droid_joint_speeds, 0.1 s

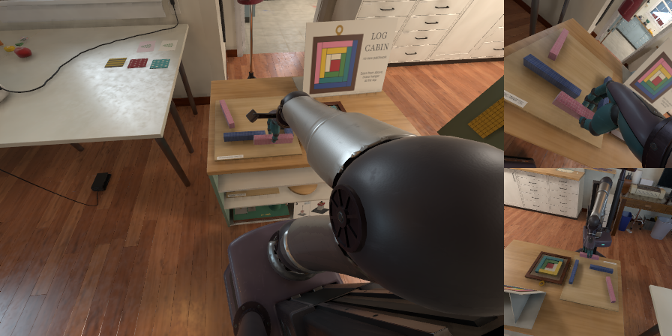R joints 26 -8 11 125 9 26 -11, 430 -68 79, 0 0 -100, 98 -18 0, 19, tips 15 29 124, 23 63 125, 6 63 125, -10 43 56, -22 42 51. Torso joints 406. Base. Camera 8 134 559, 53 -15 -83, -28 -96 0

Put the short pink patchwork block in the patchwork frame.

[0.08, 0.43, -0.31, -0.41, 0.33, 0.06, -0.65, 0.95, 0.000, 0.000, 0.000, 0.000, 0.000, 0.000, 0.000, 0.000, 0.000, 0.000, 0.000, 0.000, 0.000, 0.000, 0.000, 0.000, 0.000, 0.000, 0.00]
